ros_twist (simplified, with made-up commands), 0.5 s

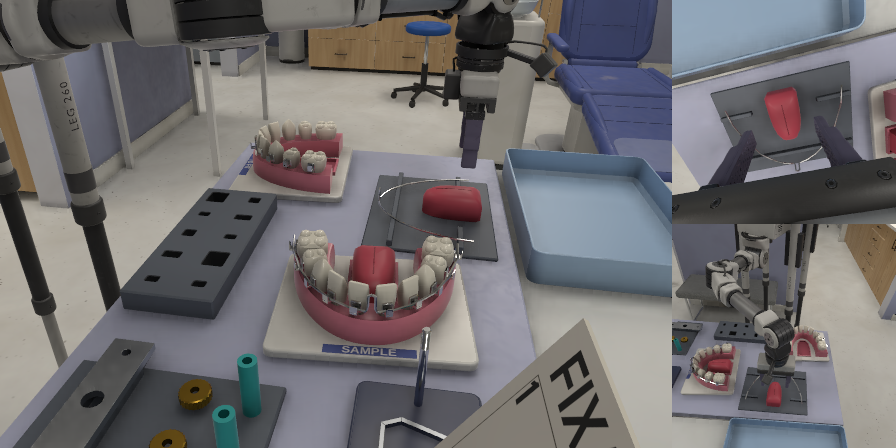R 767 369 114, 0 -1 -100, 36 -93 1, 70. Base. Camera 984 -380 414, -44 75 -49, 86 51 1

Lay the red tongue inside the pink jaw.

twist: {linear: {x: -0.001, y: -0.002, z: -0.092}, angular: {x: 0.00, y: 0.00, z: -0.02}}
gripper: {position: 0.070}
cmd_vel: {linear: {x: 0.001, y: 0.000}, angular: {z: 0.000}}
